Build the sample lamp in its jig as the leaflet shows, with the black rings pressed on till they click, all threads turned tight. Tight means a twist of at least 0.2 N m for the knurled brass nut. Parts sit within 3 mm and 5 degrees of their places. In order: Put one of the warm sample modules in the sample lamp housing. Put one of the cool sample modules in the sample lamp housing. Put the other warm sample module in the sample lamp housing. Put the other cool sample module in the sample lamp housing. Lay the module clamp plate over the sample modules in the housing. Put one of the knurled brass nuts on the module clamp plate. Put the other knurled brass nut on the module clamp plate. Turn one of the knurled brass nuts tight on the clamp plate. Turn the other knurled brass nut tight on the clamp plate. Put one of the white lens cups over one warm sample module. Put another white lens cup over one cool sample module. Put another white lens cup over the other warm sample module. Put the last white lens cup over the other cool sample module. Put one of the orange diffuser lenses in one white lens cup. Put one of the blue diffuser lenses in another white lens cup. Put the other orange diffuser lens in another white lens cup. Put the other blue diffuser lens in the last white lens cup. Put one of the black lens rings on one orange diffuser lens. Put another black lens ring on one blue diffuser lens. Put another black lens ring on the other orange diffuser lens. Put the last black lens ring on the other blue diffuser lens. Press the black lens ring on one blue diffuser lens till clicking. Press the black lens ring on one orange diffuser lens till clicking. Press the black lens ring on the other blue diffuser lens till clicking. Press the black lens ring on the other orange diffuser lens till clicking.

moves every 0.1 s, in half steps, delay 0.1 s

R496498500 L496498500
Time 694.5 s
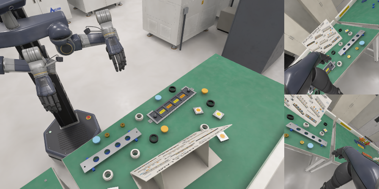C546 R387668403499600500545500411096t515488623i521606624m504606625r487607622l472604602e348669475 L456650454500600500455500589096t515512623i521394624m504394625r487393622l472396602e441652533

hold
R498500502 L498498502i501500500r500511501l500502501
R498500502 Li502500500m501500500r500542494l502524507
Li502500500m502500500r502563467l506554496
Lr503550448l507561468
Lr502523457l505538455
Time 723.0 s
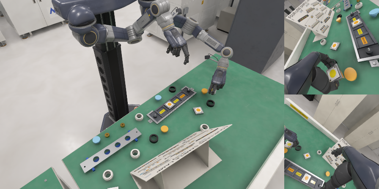C546 R537633444500600500567500426096t515488623i523606624m506606625r490541566l479539559e480634503 L603710462500600500542500591044t514483624i523423625m506423625r490457556l478458551e569641541

hold
L482490498500492500500
L460482493500484500500
L444484492500474500500
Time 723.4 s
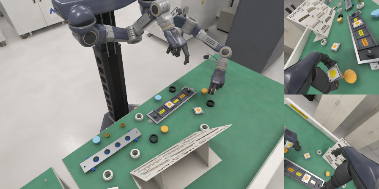C546 R537633444499600500567501426096t515488623i523606624m506606625r490541566l479539559e480634503 L600709462500600500536500593044t514483624i523423625m506423625r490457556l478458551e568642545

L438488490500466500500t503478496
L436492490500464500500e483500544
L436496490500464500500e487496536
L436498490500464500500e489496530
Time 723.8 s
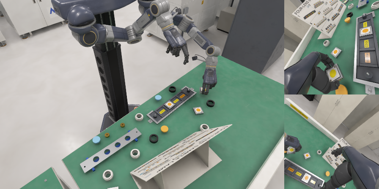C546 R537633444499600500567500426096t515488623i523606624m506606625r490541566l479539559e480634502 L586707459500600500510500599044t516483624i523423625m506423625r490457556l478458551e564642556

L434500488500464500500
L434502488500464500500
L434504488500464502500
L434506490500462500500
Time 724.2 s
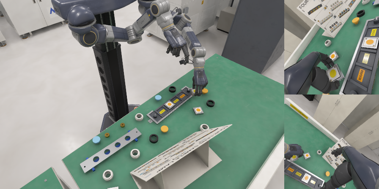C546 R537633444499600500567501426096t515488623i523606624m506606625r490541566l479539559e480634502 L572708457500600500483500599044t516483624i523423625m506423625r490457556l478458551e560645559

L436510490500462500500
L438512490500464500500
L440514490500464498500
L440518490500462498500
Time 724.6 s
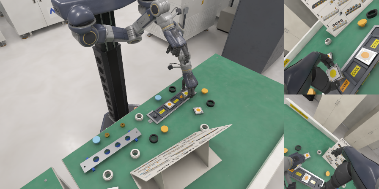C546 R537633444499600500567501426096t515488623i523606624m506606625r490541566l479539559e480634502 L558711454500600500456500590044t516483624i523423625m506423625r490457556l478458551e547661557

L442520490502464500500
L448520489502468500500
L456518491500472498500
L474510497500484498500t500478495
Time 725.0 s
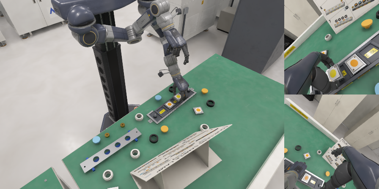C546 R537633444499600500567501426096t515488623i523606624m506606625r490541566l479539559e480634502 L547715452500600500435500576044t516483624i523423625m506423625r490457556l478458551e534672551

hold
hold
hold
L496498500500500500500
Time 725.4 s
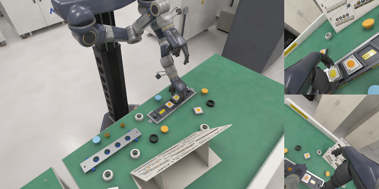C546 R537633444499600500567501426096t515488623i523606624m506606625r490541566l479539559e480634502 L546716452500600500433500574044t515483624i523423625m506423625r490457556l478458551e533673551

hold
L496500498500498500500
L498502496
L498506496500498500500
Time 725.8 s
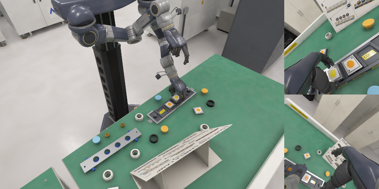C546 R537633444499600500567500426096t515488623i523606624m506606625r490541566l479539559e480634502 L546716452500600500432500574044t515483624i523423625m506423625r490457556l478458551e532673550

L498508498
L498510500
L498510502
L498508502
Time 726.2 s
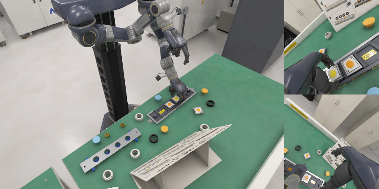C546 R537633444499600500567501426096t515488623i523606624m506606625r490541566l479539559e480634502 L546719452500600500432500573044t515483624i523423625m506423625r490457556l478458551e532673550

L498506500
L498506500t503478495
hold
L498500500
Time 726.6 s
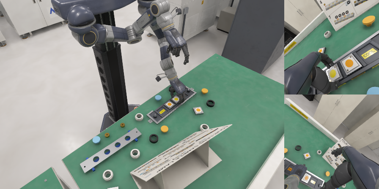C546 R537633444499600500567500426096t515488623i523606624m506606625r490541566l479539559e480634502 L546720452500600500432500573044t515483624i523423625m506423625r490457556l478458551e532673550

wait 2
Lt501489499i500506500m500506499
Lt499500500i500501500m500501500
Lt500502500i500499500m500499500
Lt500502500i500497500m500497500
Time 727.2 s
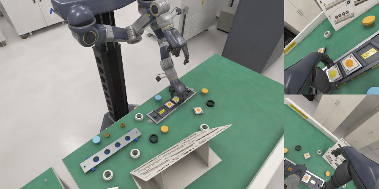C546 R537633444499600500567500426096t515488623i523606624m506606625r490541566l479539559e480634502 L546720452500600500432500573047t515485624i524423625m506423625r490457556l478458551e532673550

Lt500503500i500496500m500496500
Lt500504500i500494500m500495500r500501502l500501501
Lt500503500i500494500m500495500r500503503l501502505
Li500495500m500495500r500501505l500501503
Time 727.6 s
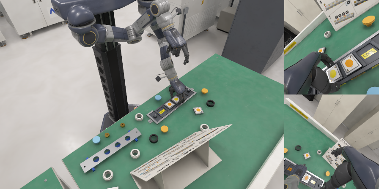C546 R537633444499600500567500426096t515488623i523606624m506606625r490541566l479539559e480634502 L546720452500600500432500573056t514489624i524417625m506418625r490458558l478459552e532673550

L498488500t500502500i500498500m500494501r500501503l501502505
L498468500502498500500m500494501r500500502l500500503
L504456494500488500500m500499500r500500502l500500502
L514458486500476500500m500503500r500500502l500500502
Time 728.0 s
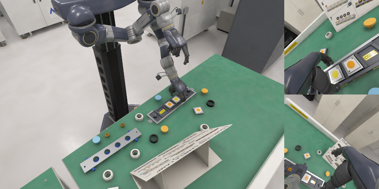C546 R537633444499600500567501426096t515488623i523606624m506606625r490541566l479539559e480634502 L547714451500600500429500570062t514491624i524415625m506412626r490459561l478460557e531675548

L525470479500466500500i500501500r500500502
L535486477500462500500r500500502e466522437
L539494475502462498500i501500500r500500502l501500501e508506442
L541496473502464498500i500499500r500500502e544490445
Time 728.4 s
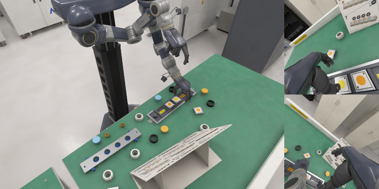C546 R537633444499600500567500426096t515488623i523606624m506606625r490541566l479539559e480634502 L554710446499600501413499549060t514491624i524416625m506416626r490459564l478460559e526679535

L543496471500464498500e557482446
L543496469498464498500r500501501l500501501e553478447
L541498469498464500500e546476445
R494498500 L541498471500464500500
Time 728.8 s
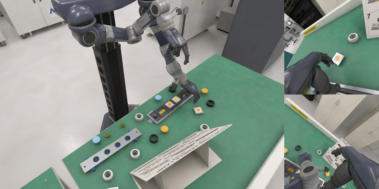C546 R537633444499600500567500426096t515488623i523606624m506606625r490541566l479539559e480634502 L565710440499600500403499522060t514491624i524415625m506416626r490460566l478461560e537674523

L541500471500462498500
L541502471500462498500
L537506473500466500500
L533512477500468500500
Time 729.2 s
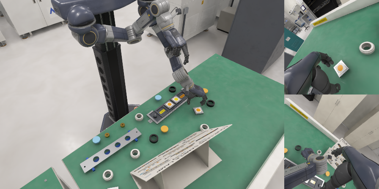C546 R537633444499600500567500426096t515488623i523606624m506606625r490541566l479539559e479634503 L574711433499600501400499494060t514491624i524415625m506416626r490460566l478461560e543669510

L524512483500476498500
L508504492498488498500
hold
L498498502
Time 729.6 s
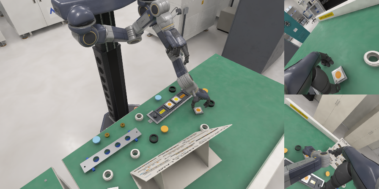C546 R537633444499600500567500426096t515488623i523606624m506606625r490541566l479539559e479634503 L577713431499600500402499482060t514491624i524415625m506416626r490460566l478461560e543666505

hold
L498506500
L498518500
L498526500502502500500
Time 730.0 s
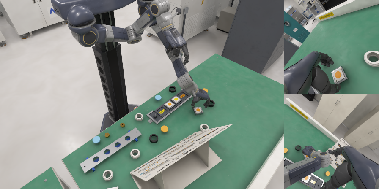C546 R537633444499600500567500426096t515488623i523606624m506606625r490541566l479539559e480634503 L578715431500600500402500483060t514491624i524415625m506416626r490460566l478461560e543667505

L498528500
L498526500t501498500i500502500m500501500
L498522500t501491499i500505500m500505499r500499499l501499498
L498514500t501497500i500502500m500502500r500499500l501500500
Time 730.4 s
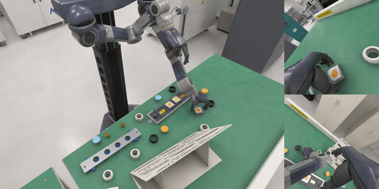C546 R537633444499600500567500426096t515488623i523606624m506606625r490541566l479539559e480634503 L578721431499600501401500483056t515488624i524417625m506417625r490460565l478461559e542667504

L498506500t501489499i500506500m500506499r500500499l501500498
Lt500503500i501500500m500499500r500500501l500500501
Li500499500
Lt500497500i500502500m500502500l500500501
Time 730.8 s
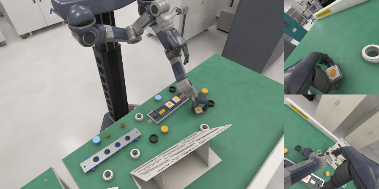C546 R537633444499600500567500426096t515488623i523606624m506606625r490541566l479539559e480634503 L578722431499600501401500484052t515486624i524419625m506419625r490460566l479461559e542667504

Lt500486499i499507500m500507500r500500498l500500498
Lt501478497i499511499m500511498r500500497
Lt500498500i500501500m500501500r500500501l501500500
Lt500491499i500505499m500504499r500499500l501500500
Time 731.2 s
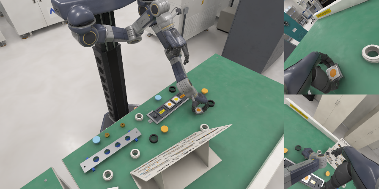C546 R537633444499600500567500426096t515488623i523606624m506606625r490541566l479539559e480634503 L578722431500600501401500483046t515482624i524421625m506421625r490459565l479461559e542667504

Lt501483497i499509499m500508498r500499498l500499498
Lt501479496i499511499m500510498r500500497l500500497
Lt502478495i499512498m500511497r500500497l500500497
Lr500500497l501499498
Ll501499498
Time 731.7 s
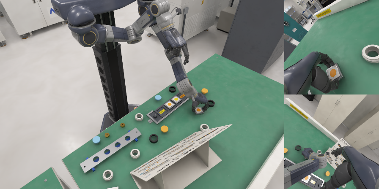C546 R537633444499600500567501426096t515488623i523606624m506606625r490541566l479539559e480634503 L578722431499600501401500483044t515482624i524422625m507422625r490459560l479460555e542667504

Lr500500497l500499498
R492504492 L496486500500502498500
R483514476 L496466500500504498500m499511498r500499497l500500498e512496506
R473524459 L494454506500514500500e515498520
R464530443 L490454516500526500500l500499498
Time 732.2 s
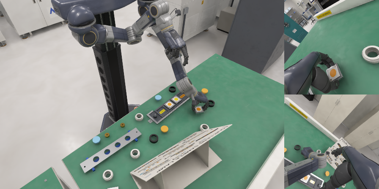C546 R535635440499600500567501426096t515488623i523606624m506606625r490541566l479539559e480636501 L578717431500600500401500487044t515482624i524422625m506422625r490459557l479459552e543667507

R456538433 L481464529500534500500r499499499
R452544425 L473476541500538500500
R450546421e509524468 L469486547500538500500
R450546419e511520466 L467494549500536500500
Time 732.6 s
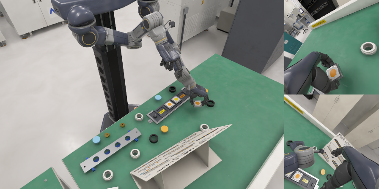C546 R526644425499600500567501426096t515488623i523606624m506606625r490541566l479539559e481642494 L574710438500600500401500513044t515482624i524422625m506422625r490458556l478458551e539673521

R450546419e511522458 L469496551500536500500
R450546419e511522454 L469498551500536502500e436524566
R456540431e511518458 L471500543502532500500
R467528451e507512468 L479500529502524500500
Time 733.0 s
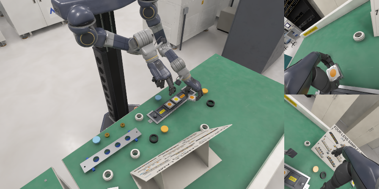C546 R515655407499600501567501426096t515488623i523606624m506606625r490541566l479539559e484647485 L567710449500600500408500540044t515482624i524422625m506422625r490458556l478458551e525679536

R477520463 L485502522500518500500e440512514
R479518467 L485506524500516502500e406518497
R477520469 L483504524500514502500e361516460
R475520465 L486494516500516498500e356504434
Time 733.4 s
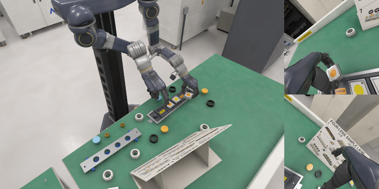C546 R511660398499600500567501426096t515488623i523606624m506606625r490541566l479539559e485648480 L564711454499600500415499552044t516482624i524422625m506422625r490458556l478458551e503682534

R475522461 L487498518500518498500e386490443
R475524459 L483508526502518498500e419484468
R475522461 L483510528502518500500e442486484
R469528451 L485516528500522500500e458488491
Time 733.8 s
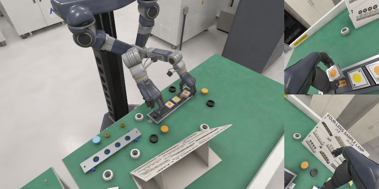C546 R505665389499600501567501426096t515488623i523606624m506606625r490541566l479539559e486650473 L561711459500600500422500563044t516482624i524422625m506422625r490458556l478458551e483680524

R458540433 L485526526500528498500e466490497
R452546421 L489522518500522498500e480494499
R450548419
R454544425
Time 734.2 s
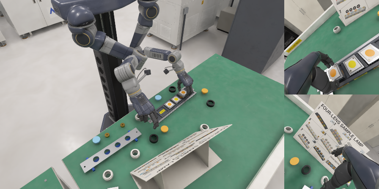C546 R496674374499600501567501426096t515488623i523606624m506606625r490541566l479539559e486652458 L558716463501600500433500575044t516482624i524422625m506422625r490458556l478458551e477678524

R458540433
R464532445e493502450
R473524459e495498462
R483512476 L498500502
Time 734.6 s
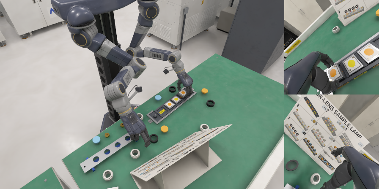C546 R488683360500600501567501426096t515488623i523606624m506606625r490541566l479539559e484653447 L558716463501600500433500575044t516482624i524422625m506422625r490458556l478458551e477678524

R492504492
hold
hold
hold
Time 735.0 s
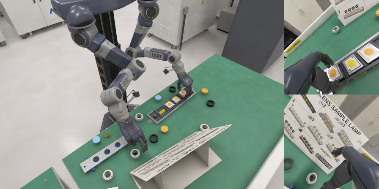C546 R487684358500600501567501426096t515488623i523606624m506606625r490541566l479539559e484653446 L558716463500600500433500575044t516482624i524422625m506422625r490458556l478458551e477678524

hold
R498498502
L500500502
hold
L498500502
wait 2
L498500500500500502500
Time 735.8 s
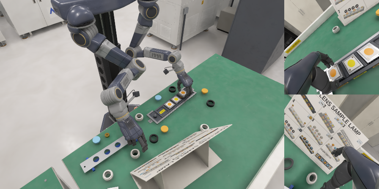C546 R487684358500600500567500426096t515488623i523606624m506606625r490541566l479539559e484653446 L558716463500600500433500575044t516482624i524422625m506422625r490458556l478458551e477678524

R500498502 L498502500
L498506500
L498508500
R498498502 L498510502
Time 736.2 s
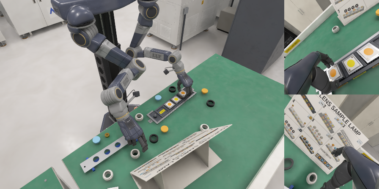C546 R487684358500600500567501426096t515488623i523606624m506606625r490541566l479539559e484653446 L558717463499600500433500575044t516482624i524422625m506422625r490458556l478458551e478678524

L498510502
L498508502
L498506502
L500504500
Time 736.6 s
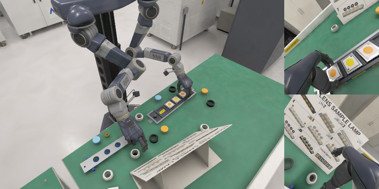C546 R487684358500600500567500426096t515488623i523606624m506606625r490541566l479539559e484653446 L558720463500600500433500575044t515482624i524422625m506422625r490458556l478458551e477678524

hold
L498502502
hold
Lt501480496i499510499m500509498
Lt500491499i500504500m500504499
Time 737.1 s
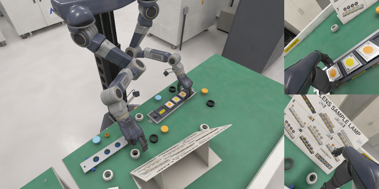C546 R487684358500600500567500426096t515488623i523606624m506606625r490541566l479539559e484653446 L558720463500600500433500575044t516482624i524422625m506422625r490458556l478458551e477678524

Lt500501500i500499500m500499500
Lt500502500i500498500m500498500
Lt500503500i500497500m500497500
Lt500503500i500496500m500496500
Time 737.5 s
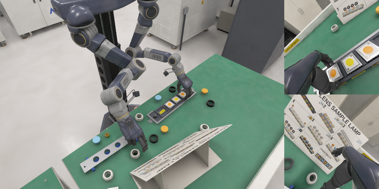C546 R487684358500600500567500426096t515488623i523606624m506606625r490541566l479539559e484653446 L558720463500600500433500575048t515484624i524421625m506421625r490458556l478458551e477678524

Lt500503500i500496500m500496500
Li500496500
Rt500502501i500497501m500498500 Li500497500m500497501
R494492492500502500500t500510501i500487501m500490500 L498488502t500504500i500494500m500495501r500501502l500502504
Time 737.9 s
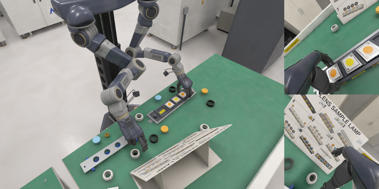C546 R487684358500600500567500426096t515488623i523605624m506606625r490541566l479539559e484653446 L558720463500600500433500574055t515487624i524417625m506418625r490458556l478458551e477678524

R485484478500504500500t500511501i500486501m500488500 L498468502i500498500m500494501r500502506l500501503
R475484463500510500500t500514501i501489500m500488500 L502448498i500501500m500499500r500500505l501502506
R467490449498516500500t500512500i501491500m500488500 L506434496t500501500i500502500m500502500r500500503l501500503
R462494441498518500500t500505500i500496500m500495500e499482452 L522434489r500500502l500500503
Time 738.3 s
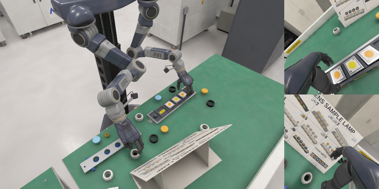C546 R482681350500600500561500421071t515504625i524589626m506591625r490541566l479539559e484651439 L559709462500600500433500575061t515491624i524415625m506414626r490459562l479460556e482679526

R462498441500518500500t500505500i500496500m500495500e497480450 L540446483r500500502l500500502
R462504441500518500500t500507500i500498500m500497500r500500499e491484450 L551458481r500500502
R460516435498522500500t500503500e483490452 L565470470r500500502e669488543
R458532431498524500500t500512499i499494499m500494499r500500498l500500499e477494455 L575480462l501500501e657472518
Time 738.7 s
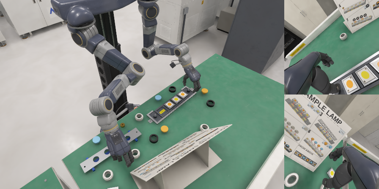C546 R474683336500600501549501413059t515511625i524585626m506586625r490541566l479539559e482647427 L570700457499600501433499575060t515491624i524415625m506415626r490459564l478460558e515681536

R458548435498524500500t500498500i500500499m500499500r500499500l501500500e475502459 L575490460r500500501
R460562441498524500500i500501500r500500501e473508467 L565500466r500501501
R465572449498524500500l500500501e471510473 L549510477
R471574459498524500500 L532514487r500501501
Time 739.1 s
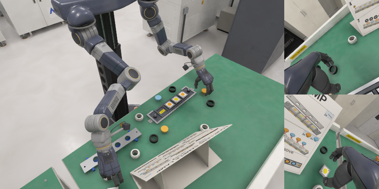C546 R465696322500600501532501405060t515510625i524584625m506584625r490540566l479539559e476648419 L585700449499600501433499575060t515491624i524415625m506415626r490460565l479460559e535675535

R477570469498522500500 L514510496
R481564475498520500500 L504504500
R485552480498516500500
R490538486498510500500
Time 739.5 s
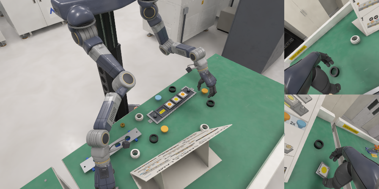C546 R461710315500600500518500402060t515509625i524584625m506584625r490540566l478539560e470650415 L587702448499600500433499575060t515491624i524415625m506415626r490460566l479460559e536675534

R494520494
R498506502500502500500
hold
hold
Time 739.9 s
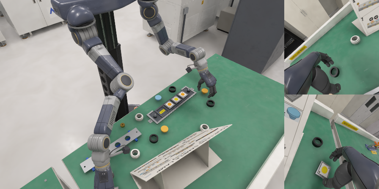C546 R461713314500600500516500401060t515509625i524584625m506584625r490540566l478539560e469651415 L587702448500600500433500575060t515491624i524415625m506415626r490460566l479460559e536675534

R500510502
R500524502
R498530502
R498530502t500503500i500497500m500497500
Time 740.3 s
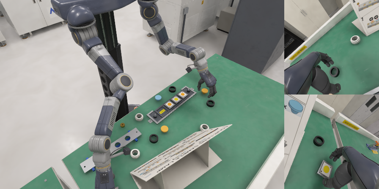C546 R461717314500600500516500401060t515509625i524584625m506584625r490540566l478539560e468652415 L587702448499600500433500575060t515491624i524415625m506415626r490460566l479460559e536675534

R498526502t500506500r500500499l501500499
R498520502t500503500i500498500m500498500r499500500l501500500
R500510502t500507500i500497500m500497500r500500499l500500499
Rt500499500i500499500m501500500r500500501l500500501
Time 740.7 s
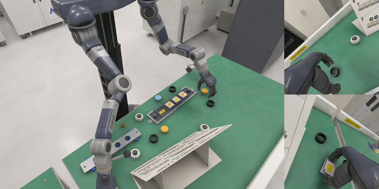C546 R461722314500600500515500401053t515514625i524581625m506581625r490540566l479539559e466654414 L587702448500600500433500575060t515491624i524415625m506415626r490460566l479460559e536675534

R500498502498500500500i500501500r500500501l500500501
Rt500503500i500496500m500496500r500500501l501500500
Ri500495500
R498498502m500495500r500500499
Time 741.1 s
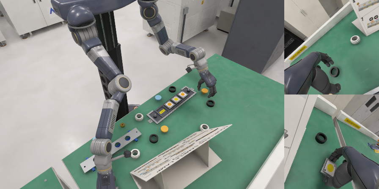C546 R461722314500600500515500401048t515516625i524578626m506579626r490540567l479539560e466654415 L587702448499600500433500575060t515491624i524415625m506415626r490460566l479460559e536675534

Ri500499500m500498500
Rt500512498i500495499m500495498r500500498l500500498
Rt501520496i499491498m499491497r500500497l500500497
Rt501522495i499490498m499490497r500500497
Rt502522495i499489498m500489497r500500497l501500497
Rr500500497
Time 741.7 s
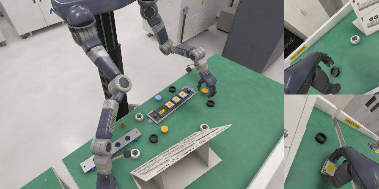C546 R461722314500600500515500401045t515518624i524577625m506577625r490540563l479539556e466654415 L587702448500600500433500575060t515491624i524415625m506415626r490460566l479460559e536675534

Ri499488499r500500497l501501498
Rr500500497l500500498
R498494502
R498478502r500501497l500500498e512488498
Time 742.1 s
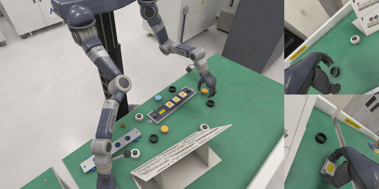C546 R461722314500600500515500401045t515518624i524577626m507577625r490540559l479539554e466654415 L587702448500600500433500575060t515491624i524415625m506415626r490460566l479460559e536675534

R500458504
R502442514500496500500
R505438530500492500500r499501499l500501499
R512452558500490500500
